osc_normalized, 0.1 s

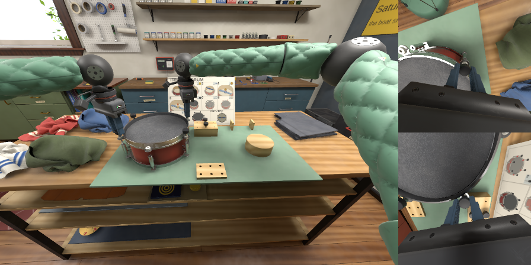R 745 72 154, 0 0 -100, 97 25 0, 24. L 583 322 154, 0 0 -100, 44 90 0, 24. Base. Head 1 32. Camera 151 5 423, 84 1 -54, 2 -100 0

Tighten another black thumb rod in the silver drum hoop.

[0.000, 0.001, 0.000, -0.012, 0.000, -0.337, 1.00, 0.000, -0.002, 0.000, -0.001, -0.003, -0.328, 1.00, 0.000, 0.000, 0.000, 0.000, 0.000]
